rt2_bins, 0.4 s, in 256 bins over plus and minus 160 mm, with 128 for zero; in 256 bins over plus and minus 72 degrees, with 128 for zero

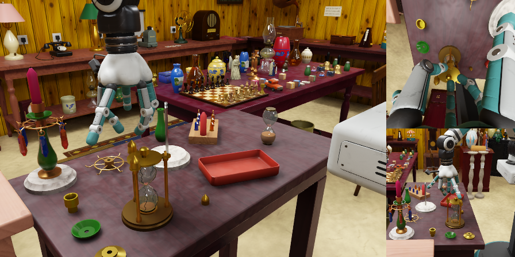R 524 330 195, -7 -1 -100, -70 -71 5, 30, tips 0 -23 147, 111 -36 131, 14 18 146, -13 19 146, -113 -37 129. Camera -24 628 433, 71 -60 -37, -65 -76 0

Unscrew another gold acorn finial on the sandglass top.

0 128 128 123 128 129 123 207 128 128 128 128 128 128 128 128 128 128 128 128 128 128 128
